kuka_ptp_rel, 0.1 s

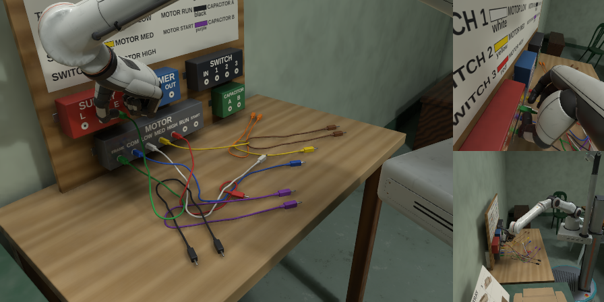R joints -56 58 56 162 -93 -1, 634 504 165, 43 13 -89, 31 -95 1, 10, tips 23 45 154, 25 89 157, 9 62 102, -14 57 90, -31 56 80. Torso joints 576. Base. Camera -189 637 497, 79 -37 -48, -44 -90 -4

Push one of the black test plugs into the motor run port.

PTP_REL {A1 -0.37, A2 -1.74, A3 2.47, A4 -0.15, A5 0.35, A6 0.63}
SET_middle({middle_x -0.4, middle_y 0.3, middle_z 1.0})
SET_ring({ring_x -0.2, ring_y -0.9, ring_z 0.3})
